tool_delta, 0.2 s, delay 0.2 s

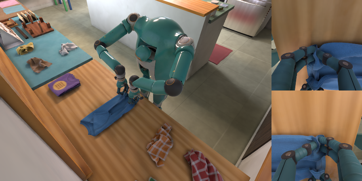R -102 964 839, 4 100 -3, 71 -1 70, 2, tips 0 -8 142, 12 11 144, -12 12 144. L -18 964 748, -3 100 3, -73 0 -69, 1, tips 0 8 142, 12 -11 144, -12 -10 144. Base. Camera 1761, 0 74 67, 100 0 0

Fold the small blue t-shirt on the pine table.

R500495502500500500498t500519489i500482492m500482492 L501505502500500500499t500481490i500517493m500518492 B500500500
